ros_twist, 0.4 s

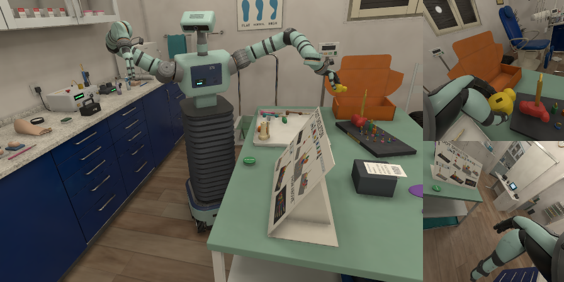R 392 -401 396, 0 0 -100, 100 0 0, 81, tips 13 -10 103, 18 89 104, 3 90 105. L 490 593 224, 41 28 -87, 55 -83 0, 35, tips 13 -14 105, 17 -61 105, 3 -61 105. Base. Camera 1611 -334 600, -88 19 -44, 25 97 -8

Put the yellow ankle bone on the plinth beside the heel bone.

right_twist: {linear: {x: -0.001, y: 0.001, z: 0.000}, angular: {x: 0.00, y: 0.00, z: 0.00}}
right_gripper: {position: 0.081}
right_thumb: {thumb_x: 0.000, thumb_y: 0.000, thumb_z: 0.000}
right_index: {index_x: 0.000, index_y: 0.000, index_z: 0.000}
right_middle: {middle_x: 0.000, middle_y: 0.000, middle_z: 0.000}
left_twist: {linear: {x: 0.078, y: 0.096, z: 0.067}, angular: {x: -0.01, y: 0.00, z: -0.71}}
left_gripper: {position: 0.020}
left_thumb: {thumb_x: 0.000, thumb_y: 0.000, thumb_z: 0.000}
left_index: {index_x: 0.000, index_y: 0.000, index_z: 0.000}
left_middle: {middle_x: 0.000, middle_y: 0.000, middle_z: 0.000}
cmd_vel: {linear: {x: 0.000, y: 0.000}, angular: {z: 0.000}}
